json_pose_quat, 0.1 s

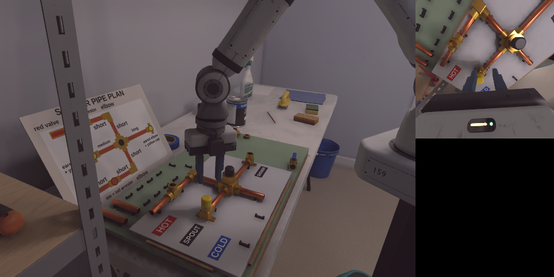R 507 -259 143, 0 0 -100, -98 22 0, 35. Base. Camera 832 246 509, -49 -77 -40, -85 52 3
{"arm": {"position": [0.507, -0.259, 0.143], "rotation": [0.001, -0.625, 0.781, 0.000], "gripper": 0.035}, "base": [0.000, 0.000, 0.000]}

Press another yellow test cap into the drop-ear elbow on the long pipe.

{"arm": {"position": [0.467, -0.309, 0.151], "rotation": [0.001, -0.635, 0.772, 0.000], "gripper": 0.036}}
